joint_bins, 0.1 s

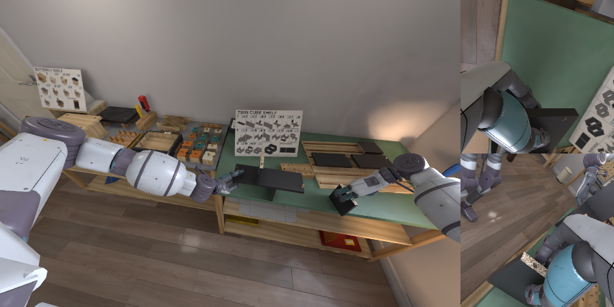R joints 36 58 -28 82 101 -86 -105, 583 -463 99, 16 7 -99, -29 96 2, 26, tips 22 36 153, 29 82 154, 6 83 154. L joints 87 46 -122 117 -10 -33 -88, 613 43 119, 74 -68 0, 0 0 100, 10, tips 22 -38 154, 29 -68 153, 6 -69 153. Torso joints 552. Base. Camera 131 14 754, 70 12 -71, 17 -99 0

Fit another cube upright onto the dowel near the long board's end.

128 128 128 128 128 128 128 63 128 128 128 128 128 128 128 128 128 128 128 128 128 128 128 128 0 128 128 128 128 128 128 128 128 128 128 128 128 128
